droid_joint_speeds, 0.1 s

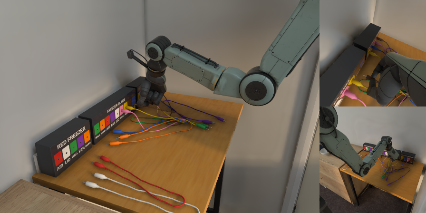R joints 0 17 92 -14 -94 89, 660 -17 48, 23 40 -89, 12 -92 -38, 0, tips 23 43 128, 25 67 131, 8 54 76, -13 52 68. Torso joints 680. Camera 131 798 494, 44 -80 -41, -88 -48 0

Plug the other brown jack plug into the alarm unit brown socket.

[0.01, 0.03, -0.04, 0.01, 0.01, -0.01, 1.00, -0.003, -0.009, 0.003, 0.004, 0.018, 0.012, 0.000, 0.000, 0.000, 0.000, 0.000, 0.000, 0.000]
